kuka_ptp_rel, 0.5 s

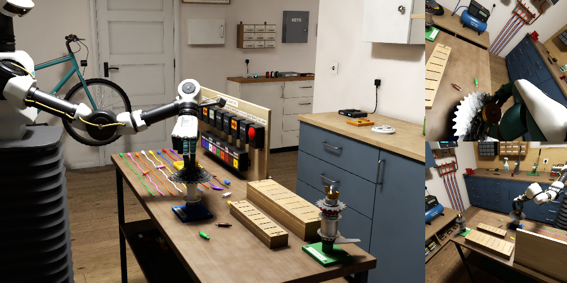R joints 60 8 50 -35 -112 88, 573 -414 177, 0 0 -100, -32 -95 0, 38, tips 16 20 125, 24 73 125, 6 73 125, -10 43 56, -22 42 51. Torso joints 379. Base. Camera 329 -1698 581, 23 94 -25, 97 -23 1

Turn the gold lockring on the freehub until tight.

PTP_REL {A1 -15.20, A2 5.93, A3 30.98, A4 18.44, A5 12.30, A6 -44.49}
GRIP(46.0)
SET_thumb({thumb_x -0.8, thumb_y -3.2, thumb_z 0.1})
SET_index({index_x -0.8, index_y 2.4, index_z 0.1})
SET_middle({middle_x 0.0, middle_y 2.5, middle_z 0.0})
SET_ring({ring_x 0.1, ring_y -2.3, ring_z 6.2})
SET_little({little_x 0.6, little_y -3.0, little_z 4.0})
